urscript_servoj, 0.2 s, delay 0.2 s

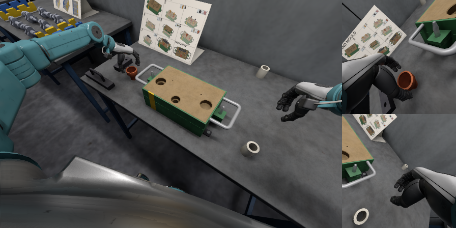R joints 108 63 -102 135 57 -75 77, 440 -230 195, 0 0 -100, 100 0 0, 24, tips 15 27 124, 24 67 125, 6 66 125. L joints 79 52 -81 59 101 -46 -30, 619 398 79, 1 0 -100, -89 46 0, 73, tips 15 -3 124, 24 -90 125, 7 -91 125. Torso joints 334. Base. Camera 126 21 527, 52 17 -84, 30 -95 0
servoj([1.8846, 1.1080, -1.7782, 2.3496, 0.9919, -1.3018, 1.3487]) # right
rq_move(191) # right
set_thumb([0.015, 0.027, 0.124]) # right
set_index([0.024, 0.067, 0.125]) # right
set_middle([0.006, 0.066, 0.125]) # right
servoj([1.3704, 0.9079, -1.4179, 1.0227, 1.7619, -0.8024, -0.5169]) # left
rq_move(62) # left
set_thumb([0.015, -0.003, 0.124]) # left
set_index([0.024, -0.090, 0.125]) # left
set_middle([0.007, -0.091, 0.125]) # left
set_torso([0.334])
set_base([0.000, 0.000, 0.0000])

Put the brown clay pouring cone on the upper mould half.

rq_move(192) # right
set_thumb([0.015, 0.028, 0.125]) # right
servoj([1.3340, 0.8804, -1.4069, 0.9819, 1.7713, -0.7771, -0.5488]) # left
rq_move(61) # left
